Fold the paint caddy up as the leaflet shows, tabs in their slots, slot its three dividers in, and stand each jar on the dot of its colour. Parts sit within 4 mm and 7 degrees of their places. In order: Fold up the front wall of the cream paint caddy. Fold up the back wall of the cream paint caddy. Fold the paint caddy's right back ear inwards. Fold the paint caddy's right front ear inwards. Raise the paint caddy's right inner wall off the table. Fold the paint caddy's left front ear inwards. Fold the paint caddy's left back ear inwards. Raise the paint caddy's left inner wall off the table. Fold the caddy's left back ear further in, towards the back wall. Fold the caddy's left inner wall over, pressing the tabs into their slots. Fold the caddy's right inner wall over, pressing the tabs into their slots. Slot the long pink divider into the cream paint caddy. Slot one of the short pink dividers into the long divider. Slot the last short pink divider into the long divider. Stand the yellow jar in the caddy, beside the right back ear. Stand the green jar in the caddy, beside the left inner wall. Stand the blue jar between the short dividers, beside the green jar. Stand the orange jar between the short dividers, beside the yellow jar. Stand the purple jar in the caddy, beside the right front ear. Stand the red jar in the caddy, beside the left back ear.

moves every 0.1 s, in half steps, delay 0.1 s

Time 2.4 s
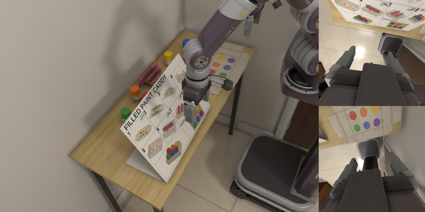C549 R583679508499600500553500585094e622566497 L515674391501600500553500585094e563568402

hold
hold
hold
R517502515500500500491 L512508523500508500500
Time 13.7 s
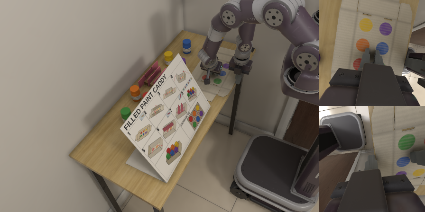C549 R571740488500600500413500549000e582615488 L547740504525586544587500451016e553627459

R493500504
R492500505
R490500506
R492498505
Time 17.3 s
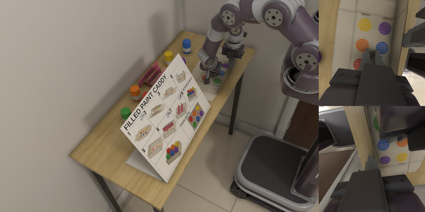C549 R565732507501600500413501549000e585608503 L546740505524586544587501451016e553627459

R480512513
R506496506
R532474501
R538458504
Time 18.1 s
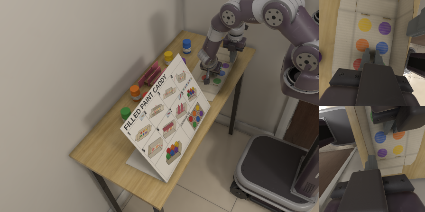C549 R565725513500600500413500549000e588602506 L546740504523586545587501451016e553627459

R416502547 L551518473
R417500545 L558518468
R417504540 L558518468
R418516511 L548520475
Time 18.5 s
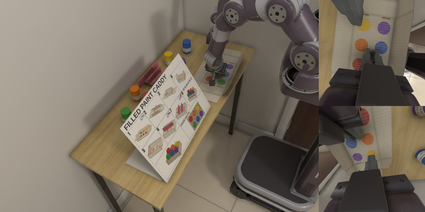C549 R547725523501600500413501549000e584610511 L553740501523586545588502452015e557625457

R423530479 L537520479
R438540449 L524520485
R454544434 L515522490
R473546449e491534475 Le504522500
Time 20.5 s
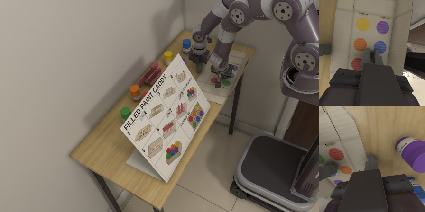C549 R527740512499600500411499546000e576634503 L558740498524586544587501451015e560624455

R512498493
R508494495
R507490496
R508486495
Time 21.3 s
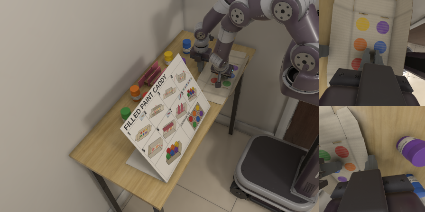C549 R529735511499600500411499545000e577628502 L558740498524586544587501451016e560624455

R518482491
R516486492
R504494502
R491502513
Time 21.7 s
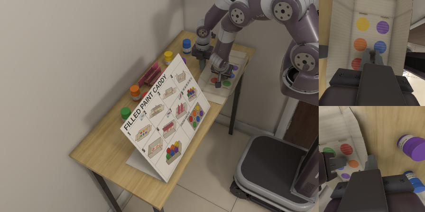C549 R530732510499600500411499545000e577624502 L558740498524586544587501451016e560624455

R490512525
R493524535
R506532536
R518532536
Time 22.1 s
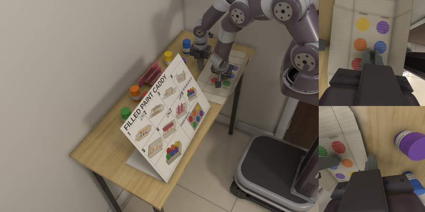C549 R529736516500600500411500545000e577629505 L558740498524586544587501451016e560624455

R530522529
R534508524
R526496515
R516492507
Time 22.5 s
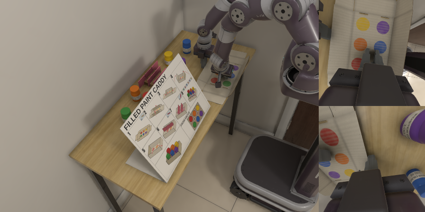C549 R534740522499600500411500545000e578631509 L558740498524586544587501451016e560624455

R513490501
R513486499
R514482496
R517482494
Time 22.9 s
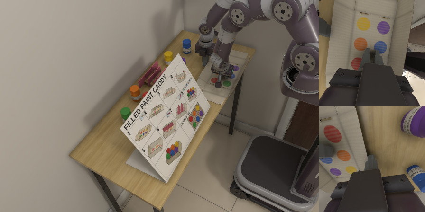C549 R536736522499600500411499546000e579626510 L559740498524586544587501451016e560624455

R519482493
R522482493
R525484491
R530488488
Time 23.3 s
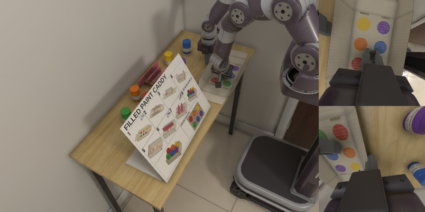C549 R539733521499600500411499546000e580622509 L559740498524586544587501451016e560624455

R534492486
R535496485
R535502485
R535506485
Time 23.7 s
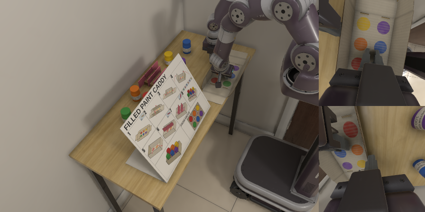C549 R545731518499600500411499546000e582617508 L559740498524586544587501451016e560624455

R531512485
R527512490
R519490507
R513466528
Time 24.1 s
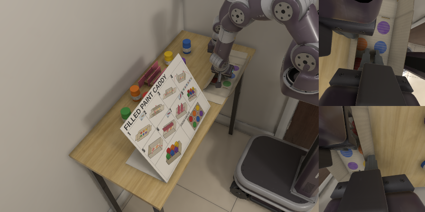C549 R550733516500600500411500546000e583615507 L559740498524586544587501451016e560624455

R505458553
R498462577
R488478590
R486496594
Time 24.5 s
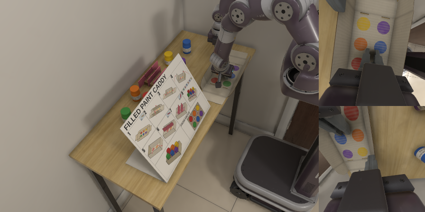C549 R551725529500600500411500545000e586610513 L559740498524587544587501451016e560624455

R487520588
R492540574
R503556543
R517560513
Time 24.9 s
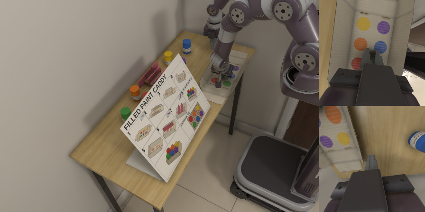C549 R549730546500600499411501545000e587618524 L559740498524587544587501451016e560624455

R537528491
R552490477
R554482466
R548492456
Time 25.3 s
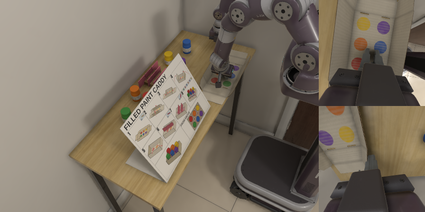C549 R557734544500600500411499545000e588619525 L559740498524587544587501451016e560624455

R531500443
R511500434
R495500435
R483500440
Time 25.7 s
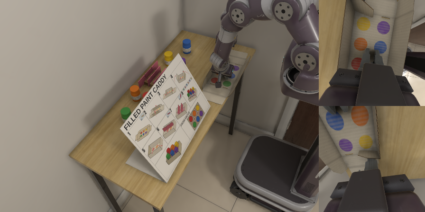C549 R562734531500600501411500545000e589614520 L559740498524587544587501451016e560624455

R474500455
R472500470
R482500486
hold
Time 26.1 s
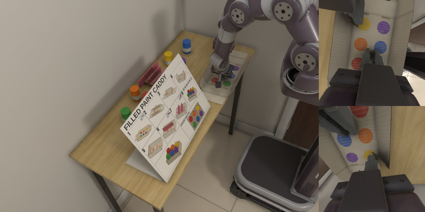C549 R557734522500600500411500545000e586614512 L559740498524586544587501451016e560624455

hold
R500498500
hold
hold
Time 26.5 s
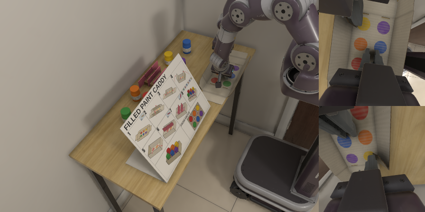C549 R556734522500600500411500545000e585615512 L559740498524587544587501451016e560624455

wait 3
R501502502
R502502503
hold
hold
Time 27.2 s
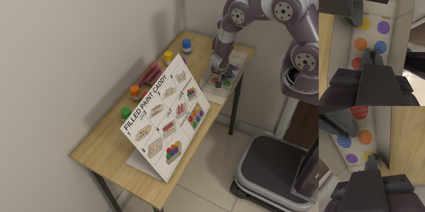C549 R556734522500600500411500545000e585615512 L559740498524587544587501451016e560624455

hold
R512476497500502500500
R526454493
R550450493500504500500
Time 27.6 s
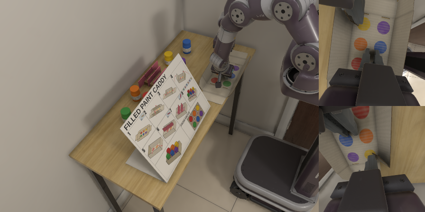C549 R558731522500600500411500546000e586613512 L559740498524586544587500451016e560624455

R570458494
R588476497
R598492498
R603500499
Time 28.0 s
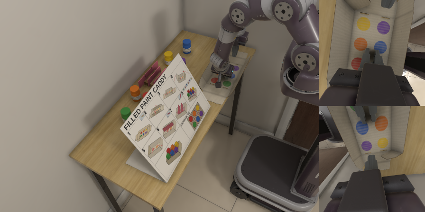C549 R574724521499600500412499547000e593601512 L559740498524586544587501451016e560624455

R603504499e526490524
R592518499
R575538503
R539556509
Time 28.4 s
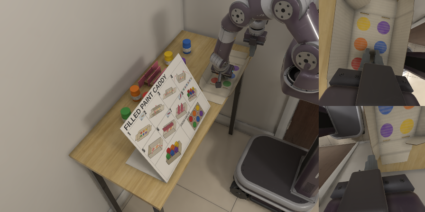C549 R595727520499600500412500547000e599599517 L559740498524586544587501451016e560624455

R505560516
R474528523
R454490529
R439482524
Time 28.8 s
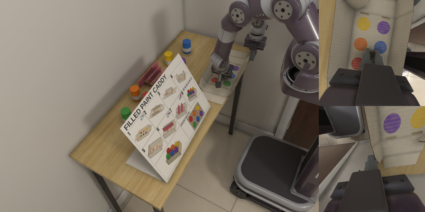C549 R593734526500600500412500547000e598608522 L559740498524587544587501451016e560624455

R436492514
R436500493
R439500474
R448500459
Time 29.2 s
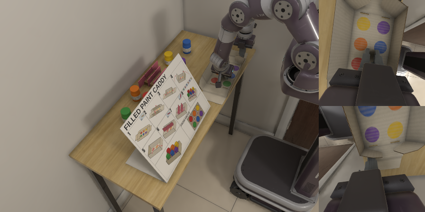C549 R579733525500600500412500547000e592609518 L559740498524587544587501451016e560624455

R465500451
R479500452
R489496460
R489476483
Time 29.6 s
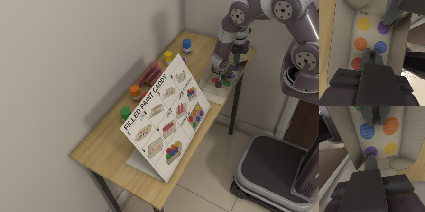C549 R573733515500600500412500547000e589609509 L559740498524586544587501451016e560624455

R486454508500502500500
R488452526500514500500
R493462535500526500500
R500478538499532498500
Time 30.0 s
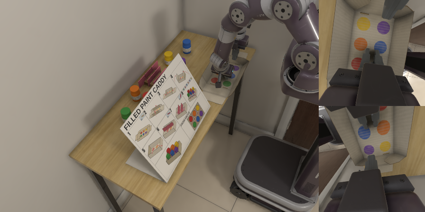C549 R571725518500600501416499554000e591603509 L559740498524586544587501451016e560624455

R506492536499534498500
R508496535500536500500
R508496535501538502500
R510496534500536500500
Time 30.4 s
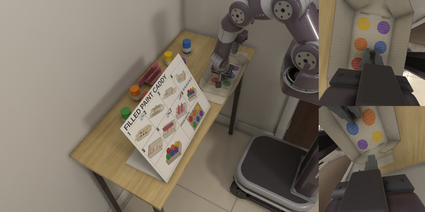C549 R572723526500600500432500574000e594601515 L559740498524587544587501451016e560624455

R510498534502536499500
R510500534502536499500
R510500531500536500500
R513504532500536500500
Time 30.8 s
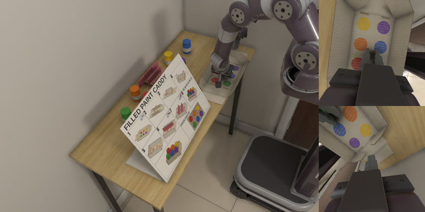C549 R574722533500600500455500589000e596601520 L559740498524587544587501451016e560624455

R516508530502536499500
R515510528502536499500
R515510528500538500500
R516510530500536500500
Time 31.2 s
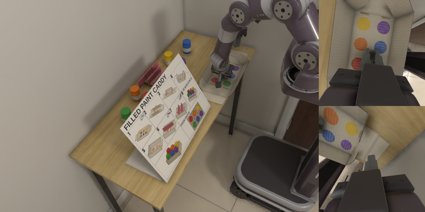C549 R577724540500600500482500598000e598602525 L559740498524587544587501451016e560624455

R518510529500536500500
R516510530503536501500
R515510528503536501500
R515510528500536500500
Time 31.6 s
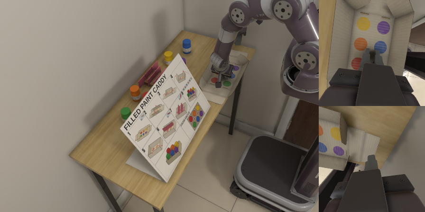C549 R581727546500600500509500600000e600605530 L559740498524587544587501451016e560624455

R517514527500536500500
R513526520503534498500
R508540514508532497500
R504544507506528499500
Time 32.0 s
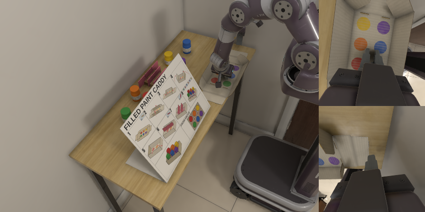C549 R584732552501600501535499594000e602608534 L559740498524587544587501451016e560624455

R502542503503522498500
R503528501502512499500
R502514499
R500508500
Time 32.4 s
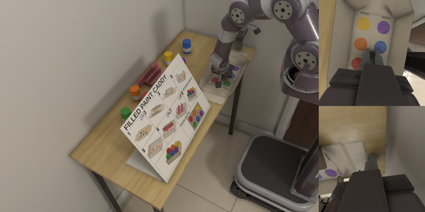C549 R584739552502600503548496588000e600616535 L559740498524587544587501451016e560624455

R500508500
hold
hold
hold
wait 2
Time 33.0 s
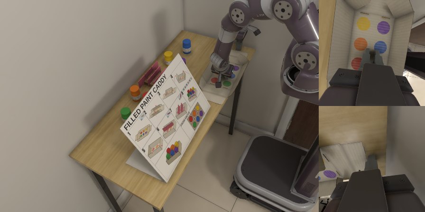C549 R584740552502600503548496588000e600618535 L559740498524587544587501451016e560624455

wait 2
R499500494497500502500
R496500490493500504500
R496500490
R497500492
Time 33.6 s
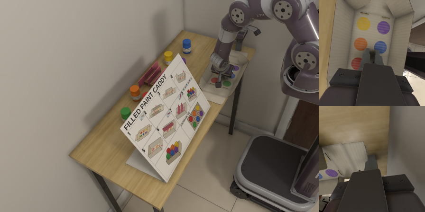C549 R584740551500600501548500588000e600618536 L559740498524587544587501451016e560624455

R497498495
R498494497
R497488495
R497486495
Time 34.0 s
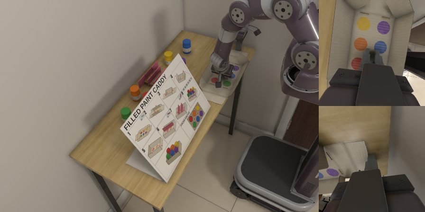C549 R584740551500600501548499588000e599617536 L559740498524587544587501451016e560624455

R496482493497500499500
R496480493
R495480492
R494480490
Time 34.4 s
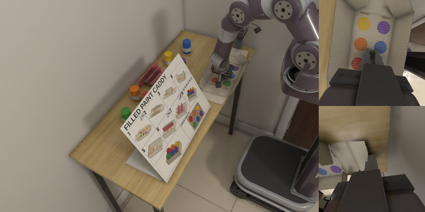C549 R583735550501600500548500588000e600613534 L559740498524587544587501451016e560624455

R493480488
R493482488
R498488501
R507498515
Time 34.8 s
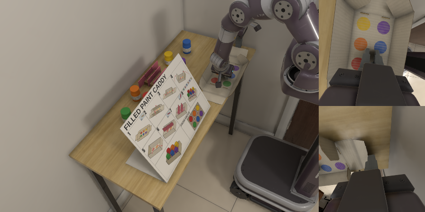C549 R582732548501600500548500588000e600610533 L559740498524587544587501451016e560624455

R510512520503500501500
R509524518506500499500
R506532510
R503534501500500500500
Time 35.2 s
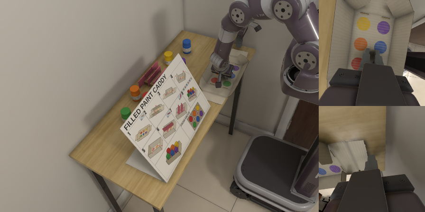C549 R584736552501600502548498588000e601612535 L559740498524587544587501451016e560624455

R496524493497500502500
R493508488497500502500
R494496487
R496490490
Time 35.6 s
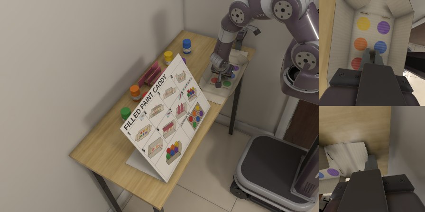C549 R583740551500600500548500588000e599617536 L559740498524587544587501451016e560624455

R497492492
hold
R500500496
hold
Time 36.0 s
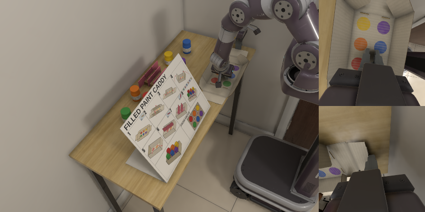C549 R583738550500600501548499588000e599615535 L559740498524587544587501451016e560624455

R500498496498498501500
R497492492498492501500
R496484490498484501500
R495476489498472501500
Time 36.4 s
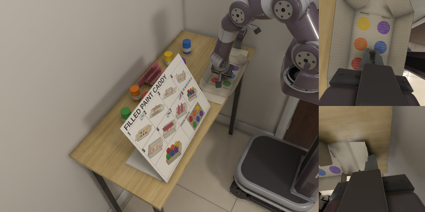C549 R583736550500600500543500590000e599614535 L559740498524587544587501451016e560624455

R494474487497464499500
R494470483499462498500
R493466478500462500500
R491464475498460501500
